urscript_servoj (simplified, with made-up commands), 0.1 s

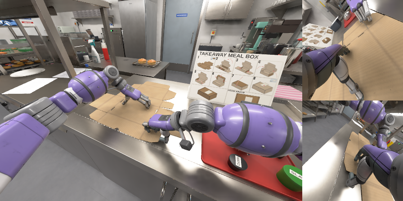R joints 108 35 -88 116 68 -45 15, 445 61 898, 6 15 -99, 33 93 16, 29, tips 16 16 107, 16 77 108, 6 43 74, -10 40 66. L joints 100 40 -59 62 103 -79 -79, 619 207 899, 17 -2 -98, 2 100 -2, 96, tips 13 31 111, 20 -121 113, 4 -122 114, -13 -125 110. Torso joints 375. Base. Head 13 36. Camera 187 19 1271, 80 18 -58, 22 -98 0
right: servoj([1.8887, 0.6152, -1.5413, 2.0299, 1.1806, -0.7780, 0.2629])
right: rq_move(179)
right: set_thumb([0.016, 0.016, 0.107])
right: set_index([0.016, 0.077, 0.108])
right: set_middle([0.006, 0.043, 0.074])
right: set_ring([-0.010, 0.040, 0.066])
left: servoj([1.7494, 0.6937, -1.0346, 1.0843, 1.7953, -1.3778, -1.3773])
left: rq_move(0)
left: set_thumb([0.013, 0.031, 0.111])
left: set_index([0.020, -0.121, 0.113])
left: set_middle([0.004, -0.122, 0.114])
left: set_ring([-0.013, -0.125, 0.110])
set_torso([0.375])
set_base([0.000, 0.000, 0.0000])
set_head([0.2193, 0.6199])

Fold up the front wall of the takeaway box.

right: servoj([1.8632, 0.6444, -1.5221, 2.0489, 1.1600, -0.7221, 0.2595])
right: rq_move(180)
right: set_ring([-0.010, 0.040, 0.065])
left: servoj([1.7381, 0.6866, -1.0345, 1.0674, 1.8006, -1.3745, -1.3928])
left: set_thumb([0.015, 0.023, 0.116])
left: set_index([0.021, -0.118, 0.115])
left: set_middle([0.004, -0.121, 0.114])
left: set_ring([-0.013, -0.126, 0.109])
set_base([0.000, 0.000, 0.0003])
